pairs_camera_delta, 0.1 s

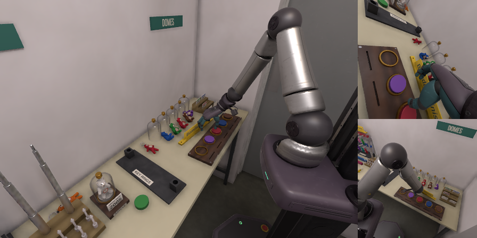R 168 49 975, 0 77 64, -100 4 -6, 63, tips 15 8 124, 24 86 126, 6 85 125, -9 40 66, -22 39 59. Base. Camera 1499, 0 -84 -54

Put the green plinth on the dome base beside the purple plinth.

position x=-46 y=+33 z=-51 rotation rx=-0.2 ry=-4.2 rz=-2.7 thumb thumb_x=+0 thumb_y=+0 thumb_z=+0 index index_x=+0 index_y=+0 index_z=+0 middle middle_x=+0 middle_y=+0 middle_z=+0 ring ring_x=+0 ring_y=+0 ring_z=+0 little little_x=+0 little_y=+0 little_z=+0
